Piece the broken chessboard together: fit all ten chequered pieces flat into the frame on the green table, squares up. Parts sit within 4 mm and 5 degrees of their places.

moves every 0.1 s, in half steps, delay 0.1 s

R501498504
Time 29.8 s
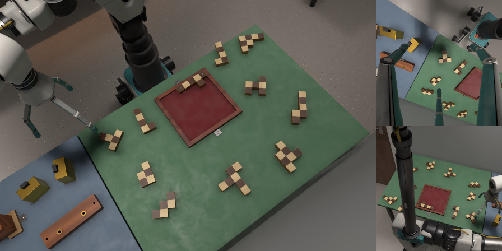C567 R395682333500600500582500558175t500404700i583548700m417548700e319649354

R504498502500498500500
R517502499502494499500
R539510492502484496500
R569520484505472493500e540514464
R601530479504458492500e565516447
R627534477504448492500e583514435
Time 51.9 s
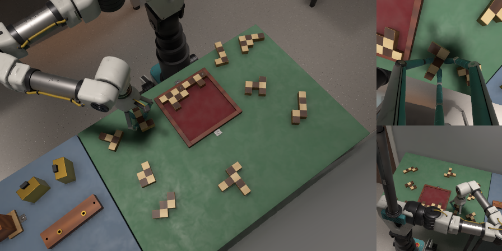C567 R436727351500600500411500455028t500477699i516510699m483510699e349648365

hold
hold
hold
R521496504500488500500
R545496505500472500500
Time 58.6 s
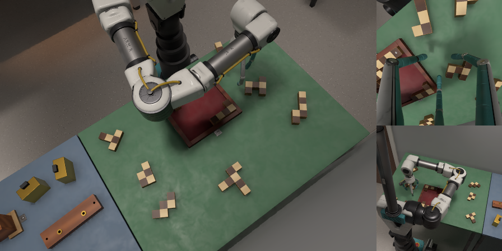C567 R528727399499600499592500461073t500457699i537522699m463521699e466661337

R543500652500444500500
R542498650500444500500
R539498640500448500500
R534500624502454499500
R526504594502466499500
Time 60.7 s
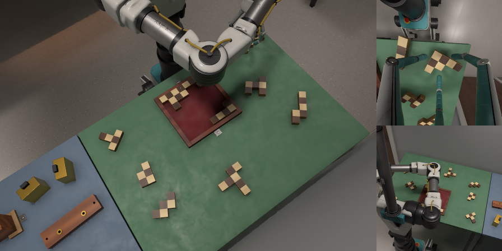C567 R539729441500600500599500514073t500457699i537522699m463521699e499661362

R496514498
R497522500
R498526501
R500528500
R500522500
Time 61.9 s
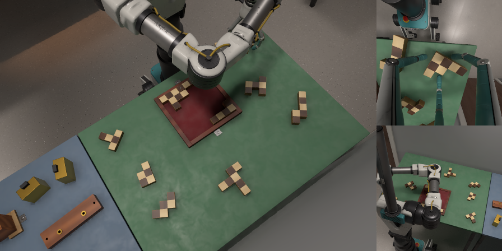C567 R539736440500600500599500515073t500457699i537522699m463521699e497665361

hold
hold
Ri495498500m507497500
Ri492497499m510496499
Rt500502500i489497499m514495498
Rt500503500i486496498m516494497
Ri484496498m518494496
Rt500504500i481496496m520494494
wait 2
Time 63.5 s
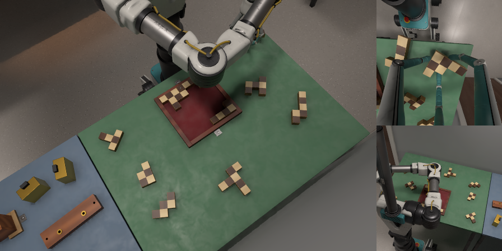C567 R539730440500600500599500515053t500468700i532517700m473515700e498661361

hold
hold
hold
hold
R490496490500518500500
R480496478500538500500
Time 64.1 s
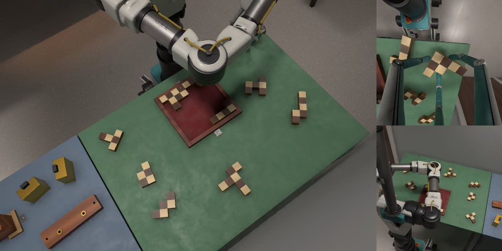C567 R539726440500600500599500515053t500468700i532517700m473515700e498659361

R463496456500566500500
R450496440498590501500e441518444
R438498424498612501500
R430498415498628501500
R427498410497636500500
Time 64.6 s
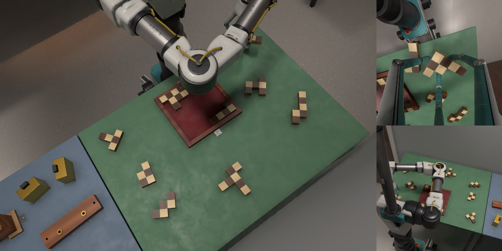C567 R532725431500600500596500472053t500468700i532517700m473515700e490661354

R426498408497638500500
R426498408499640498500
R426498408499640498500
R426498408500640500500e375482435
R424498410498640501500e372476440
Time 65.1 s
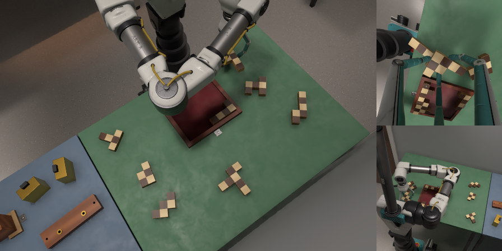C567 R518725413500600500535500406053t500468700i532517700m473515700e470664340

R424498410498640501500e369478450
R424496410498640501500
R426496408499640498500
R426496408499640498500
R426498408499640498500
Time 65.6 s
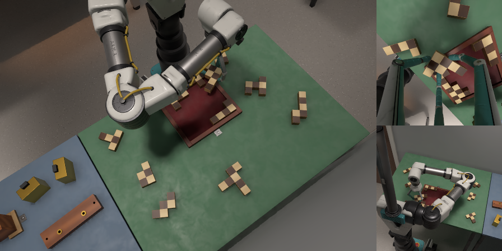C567 R503725395500600499444500417053t500468700i532517700m473515700e444662330

R426498408498640501500
R426498408498640501500
R426498408497638500500e351490510
R427496410499638498500e351486520
R426496413499636498500e356484527
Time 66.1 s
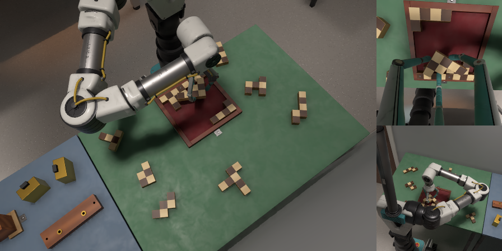C567 R488725376500600499400500497053t500468700i532517700m473515700e415662329

R431498419499628498500e372486532
R440498427497612500500
R454502445497586500500
R469506463497560500500
R482508481498534501500
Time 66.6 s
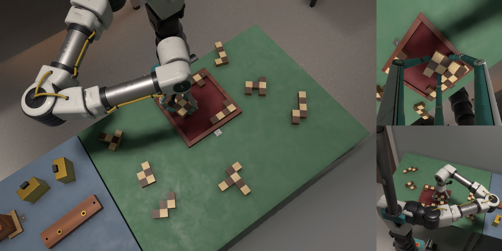C567 R475725360500600499429501571053t500468700i532517700m473515700e392659334

R494508492
hold
hold
R500500503
hold
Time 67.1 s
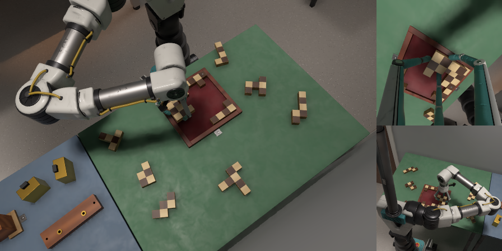C567 R473727357499600498441501581053t500468700i532517700m473515700e389659335

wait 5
R502496503
hold
hold
hold
R500498503500502497500
R500500503
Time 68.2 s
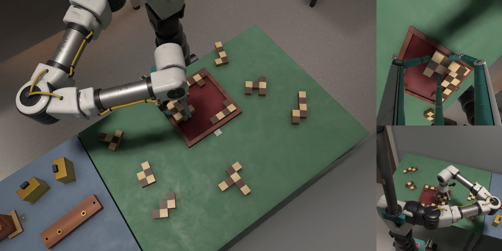C567 R473727358499600498441501581053t500468700i532517700m473515700e389659335

R500504503
R500506503
R501510502
R501512502
R500514503
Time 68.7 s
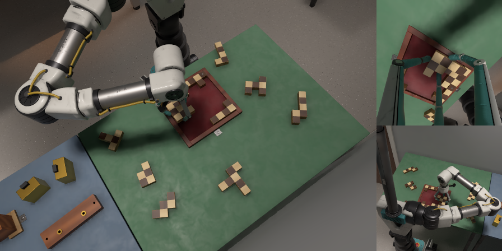C567 R473729358500600498441502581053t500468700i532517700m473515700e388660336

R501518504
R500518503
R500516503
R501512502
R502508503
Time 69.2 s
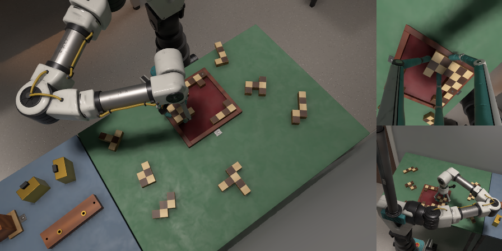C567 R473732358500600498441502581053t500468700i532517700m473515700e387661336

hold
hold
Rt500501499i496500499m503500500
Ri494499499m505500500
Rt500501498i491499498m507499499
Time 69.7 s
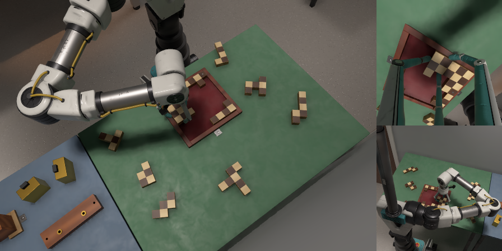C567 R473733358500600498441501581054t500468700i532517700m472515700e388662336

R500498503t500502498i488498498m511498498
R500498503502500499500t500502499i490498498m509498498
R500500503t500500501i497499500m503499500
Rt500499501i501500500m499500500
Rt500498501i502501500m499501500
R500498503t500498500i503502500m499502499
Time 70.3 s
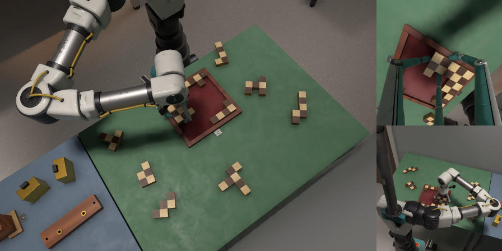C567 R473733358501600499441501581055t500468699i532517699m470515701e387662336

R500492503t500497500i504502501m499502500
R500484503t500494500i507504501m494504500
R501474502t500494500i506504500
R501468502i501502499m497502499
R501472502i497500499
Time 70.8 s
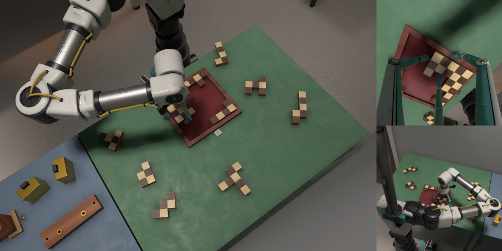C567 R473732358501600499441501581069t500461699i538521700m465520700e387661336

Ri496499500
hold
hold
hold
R510490523498492501500t500503500i498498500m503499500
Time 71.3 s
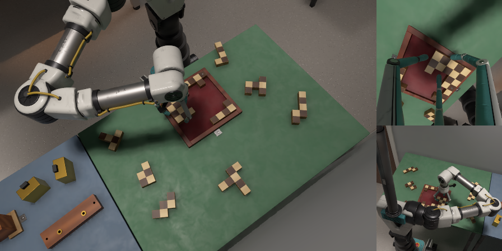C567 R473729358501600499441501581068t500460699i535521699m464520699e387660336

R522482544498480501500t500505500i496497500m504498500
R539482579500464500500i496497500m504498500e567500475
R554486605500452500500t500504499i494497499m506497499
R566494629500440500500t500516497i481489495m520489495
R572496644501434502500t500504499i495497499m505497499
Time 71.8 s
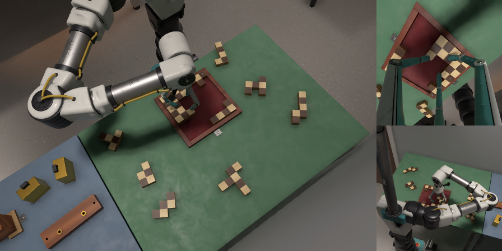C567 R479726369501600499427501569053t500466699i528516699m472516699e397661332

R577498653501430502500t500495502i506503502m494503502
R577498656501428502500t500491502
R576498659500426500500
R576496659500426500500e712510537
R576498659500426500500
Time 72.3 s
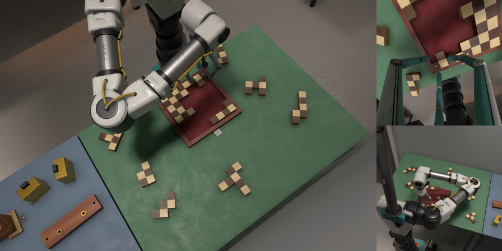C567 R494726398500600499404501527055t500466699i529517700m470517700e436665329

R577498656500428500500
R571498645502434499500e671498579
R563498629502442499500e644468573
R545502597502456499500e600464556
R530508568502468499500e564472539
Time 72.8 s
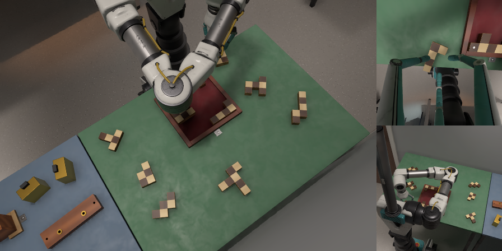C567 R508726426500600499402500482056t500466699i530517700m470517700e475665343

R515510539
R508510519
hold
hold
hold
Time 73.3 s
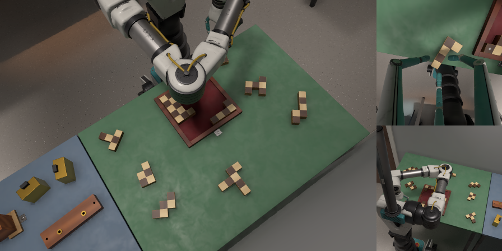C567 R511728432501600500404501472056t500466699i530517700m470517700e484661348

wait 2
R500504500
R499510498500500503500
R498516497
R499518498
R497524500
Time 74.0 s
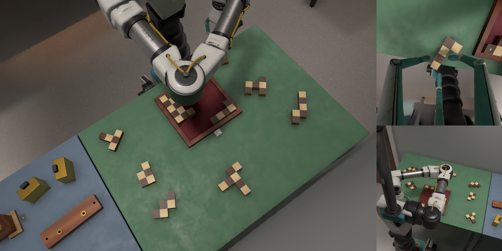C567 R511730432500600500404500472056t500466699i530517700m470517700e483662348

R498528501
R500528503
R501522502
hold
hold
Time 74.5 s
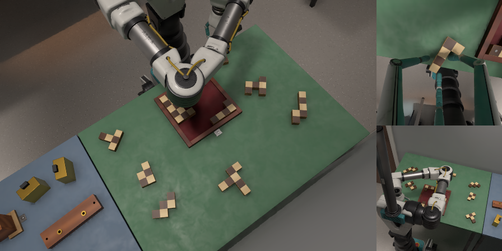C567 R511735432500600500404500472056t500466699i530517700m470517700e483665348

hold
hold
Rt500512500i490494500m511494500
Rt500515500
Rt500511500
Rt500505500i497498500
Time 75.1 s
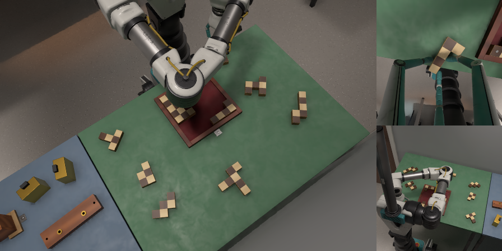C567 R511735431500600500404500472037t500476700i522512700m479513700e482666348

Rt500507499i496497499m502497499
Rt500510499i494496499m503495499
Rt500511498i494494498m504494498
Rt500512497i494492498m504492498
Rt500513496i495490497m505490497
Rt500514495i496489497m505489497
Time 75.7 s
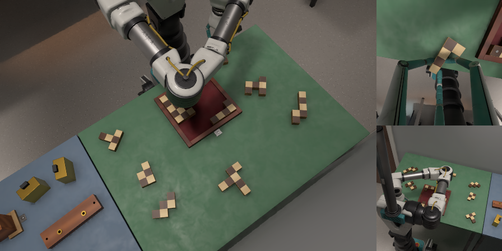C567 R511735431500600500404500472032t500479700i518513700m480513700e482666348

hold
hold
hold
R500486503
R500470503
R500450503
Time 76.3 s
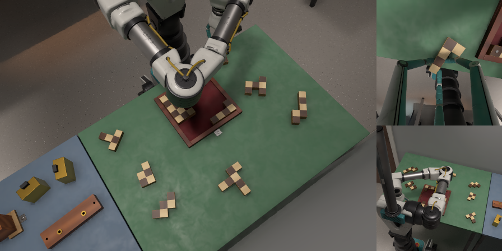C567 R511735431500600500404500472031t500479700i518512699m481512699e482666348

R500438503
R502448503
hold
hold
R500494503
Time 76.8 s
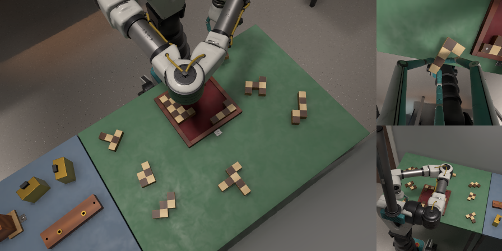C567 R511726432500600500404500472031t500479700i518512699m481512699e484661348

hold
hold
R498496484500506500500
R493496462500516500500
R487494429500530500500
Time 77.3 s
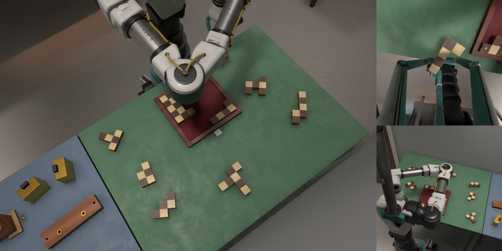C567 R511725431500600500404500472031t500479700i518512699m481512699e483660348

R481496401499542498500
R476496376497552500500
R474498363497558500500
R470498355498562501500
R471498353498562501500
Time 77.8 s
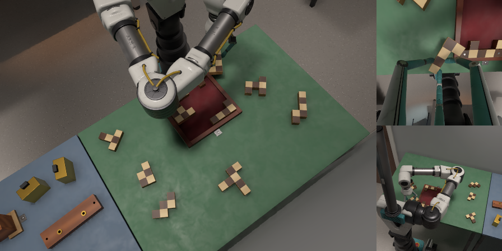C567 R507725412500600500400500499031t500479700i518512699m481512699e463660336

R472498351497564500500
R472498351497564500500
R472498351497564500500
R471498350497564500500
R471496350497564500500
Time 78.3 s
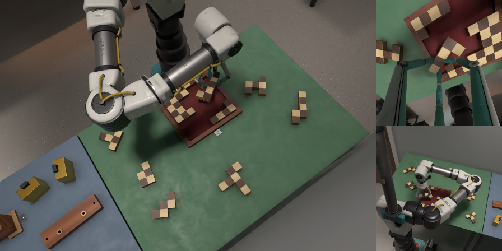C567 R502725383500600500409500541031t500479700i518512699m481512699e433659328

R471496353497562500500
R474498363497558500500
R477498380497552500500
R482502410497540500500e444490506
R487506439497526500500
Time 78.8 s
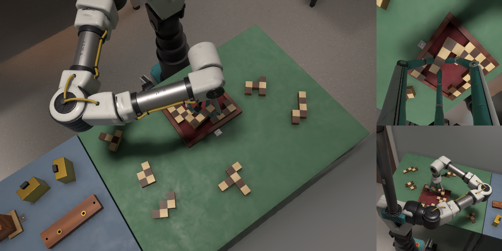C567 R496725354500600499433500574031t500479700i518512699m481512699e412658329

R494508467497514500500
R499508486
hold
hold
hold
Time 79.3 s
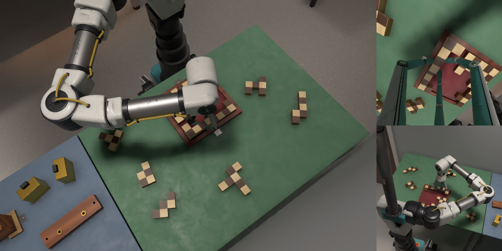C567 R494727346500600498442501582031t500479700i518512699m481512699e408657329

hold
hold
R500498503
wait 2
R498500504500502500500
R499500506
R499504506
R501506504
R500510503
